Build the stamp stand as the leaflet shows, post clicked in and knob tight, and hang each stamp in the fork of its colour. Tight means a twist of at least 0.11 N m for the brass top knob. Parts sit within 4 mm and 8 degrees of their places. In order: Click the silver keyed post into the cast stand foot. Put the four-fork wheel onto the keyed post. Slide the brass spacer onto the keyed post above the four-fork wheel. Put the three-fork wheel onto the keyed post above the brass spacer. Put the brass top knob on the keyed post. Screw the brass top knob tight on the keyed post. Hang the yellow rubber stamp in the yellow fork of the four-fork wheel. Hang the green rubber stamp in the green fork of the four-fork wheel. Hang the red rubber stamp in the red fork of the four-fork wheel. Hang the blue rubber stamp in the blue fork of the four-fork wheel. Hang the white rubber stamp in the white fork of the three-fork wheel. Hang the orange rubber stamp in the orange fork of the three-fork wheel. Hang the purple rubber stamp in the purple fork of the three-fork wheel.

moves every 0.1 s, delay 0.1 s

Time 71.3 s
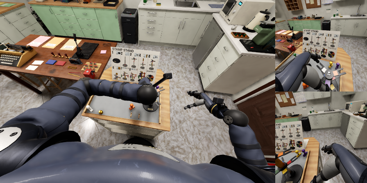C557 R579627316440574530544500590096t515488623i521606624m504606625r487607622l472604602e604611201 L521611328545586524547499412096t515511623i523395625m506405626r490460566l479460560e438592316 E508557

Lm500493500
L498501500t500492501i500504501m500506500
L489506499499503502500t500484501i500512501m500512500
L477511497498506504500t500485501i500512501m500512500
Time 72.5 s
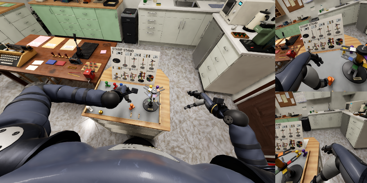C557 R579627316440574530544500590096t515488623i521606624m504606625r487607622l472604602e604611201 L485630323531595505517500401047t515484624i523421626m506423625r490460566l479460560e396583302 E508557

L453523494499512507500t500498500i500502500m500501500l500501500e460475463
L453523494499512507500t500494500i500504500m500503500e465473463
L453523493500511508500t500501500i500499500m500499500
L454523493501512508500t500501500i501500500m500499500
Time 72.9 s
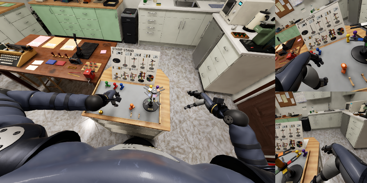C557 R579626316440574530544500590096t515488623i521606624m504606625r487607622l472604602e604611201 L464640320520598499499499400041t515481624i524424625m506425625r490460566l479461560e378573287 E508557

L454523493501512508500i500499500
L453524493501512508500
L454523493501511507500
L456524492501511507500
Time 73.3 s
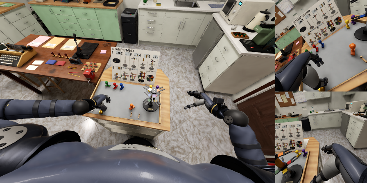C557 R579627316440574530544500590096t515488623i521606624m504606625r487607622l472604602e604611201 L444650317508600498482500402044t515483624i524423625m506424625r490460566l479461560e368564273 E508557

L462524494501510506500
L470524495501508505500
L483522497501504503500
L494518499
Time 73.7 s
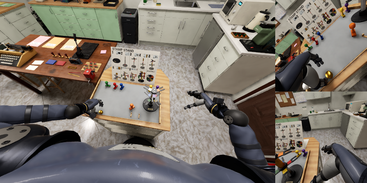C557 R579626316440574530544500590096t515488623i521606624m504606625r487607622l472604602e604611201 L429659315500600499469499405044t515483624i524423625m506424625r490460566l479461560e366559266 E508557

L500511501
hold
hold
hold
hold
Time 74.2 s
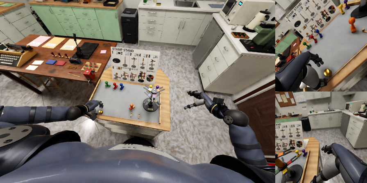C557 R579627316440574530544500590096t515488623i521606624m504606625r487607622l472604602e604611201 L428664315500600500469499405044t515483624i524423625m506424625r490460566l479461560e366561267 E508557

L501509499
L501519499t500496500i500504500m500504500
L500521499t500495500i500505500m500505500
L500517500i500505500m500505500
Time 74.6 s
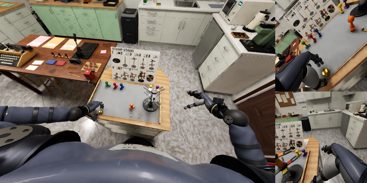C557 R579627316440574530544500590096t515488623i521606624m504606625r487607622l472604602e604611201 L428668314500600500469500405043t515482624i524424625m506424625r490460566l479461560e367564268 E508557

L500510500t500496500i500505500m500505500
L500504500501501500500t500496500i500505500m500505500
L500500500i500505500m500505500
L500499500500500500500t500496500i500505500m500505500
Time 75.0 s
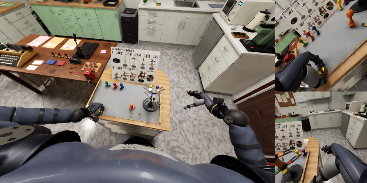C557 R579627316440574530544500590096t515488623i521606624m504606625r487607622l472604602e604611201 L428673314500600500468500405030t515477624i524431625m506431625r490460566l479461560e368567270 E508557

Lt500496500i500505500m500505500
L500500500t500496500i500505500m500505500
Lt500498499i500501499m500501499
Lt500493498i499503498m500502498r500500499l500499499
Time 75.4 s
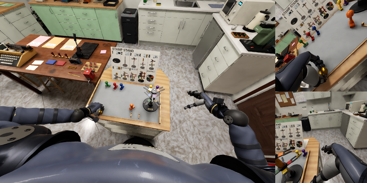C557 R579627316440574530544500590096t515488623i521606624m504606625r487607622l472604602e604611201 L428673314500600500468500405023t515474625i524436626m506436626r490460566l479461560e368567270 E508557

Lt501489497i499505498m500504498r500500497l501500497
hold
Lr500500497l501499497e499503494
Lt501490498i499506499m500505498r500500497l501499497e498505489
Le498506488
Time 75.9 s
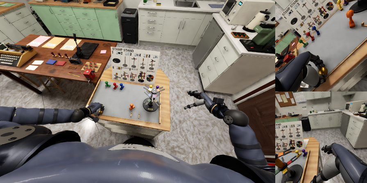C557 R579627316440574530544500590096t515488623i521606624m504606625r487607622l472604602e604611201 L428673315500600500468500405022t515473624i524435625m506436625r490460563l479461557e368567269 E508557

Lr500500497l500500498e498505489
Le499506489
Lr500499497l500500498e499506489
Le499506489
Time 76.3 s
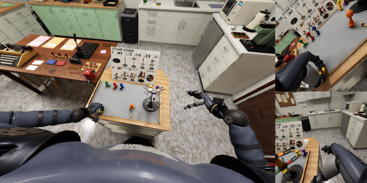C557 R579627316440574530544500590096t515488623i521606624m504606625r487607622l472604602e604611201 L428673314500600500468500405022t515473624i524436625m506436625r490460559l479460554e367570264 E508557

Le500508488
Lr499499498l500499499e500508487
Le500508486
Le501509485
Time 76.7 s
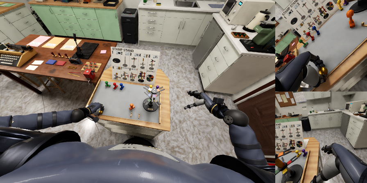C557 R579626316440574530544500590096t515488623i521606624m504606625r487607622l472604602e604611201 L428673314500600500468500405022t515473624i524436625m506436625r490459557l479460552e367573259 E508557

Lr500498499l500499499e502511483
Le502512482
Le503513481
Le505515479
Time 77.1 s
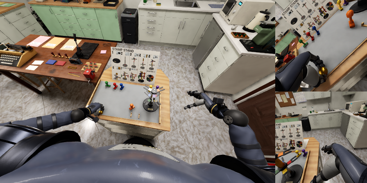C557 R579627316440574530544500590096t515488623i521606624m504606625r487607622l472604602e604611201 L428673314500600500468500405022t515473624i524436625m506436625r490457556l478458551e368577252 E508557

Le507517477
Le508518476
Le510519476
Le513520475
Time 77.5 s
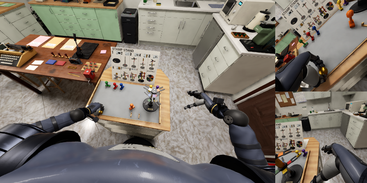C557 R579626316440574530544500590096t515488623i521606624m504606625r487607622l472604602e604611201 L428673314500600500468500405022t515473624i524436625m506436625r490457556l478458551e370584243 E508557

Le515521474
Le518522474
Le520523475
Le523524476
